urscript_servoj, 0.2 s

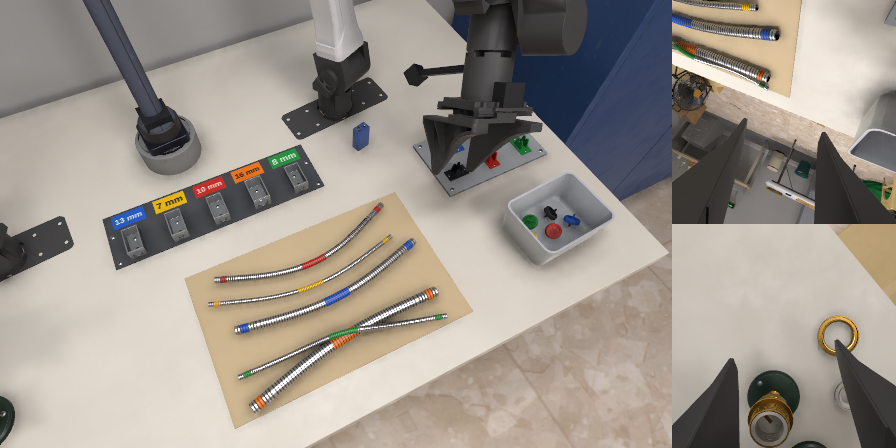R joints -26 -7 117 61 68 101, 356 -332 127, 29 27 -92, 80 -59 8, 75. L joints -18 -13 119 47 59 -19, 348 314 130, 53 -37 -76, 23 93 -29, 55. Camera 600 -25 637, -44 26 -86, 53 85 -1
servoj([-0.4622, -0.1228, 2.0429, 1.0685, 1.1881, 1.7563]) # right
rq_move(0) # right
servoj([-0.3171, -0.2250, 2.0786, 0.8192, 1.0227, -0.3291]) # left
rq_move(68) # left

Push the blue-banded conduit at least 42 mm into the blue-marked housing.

servoj([-0.2986, -0.2990, 2.2153, 0.6860, 0.8809, -0.6019]) # left
rq_move(98) # left
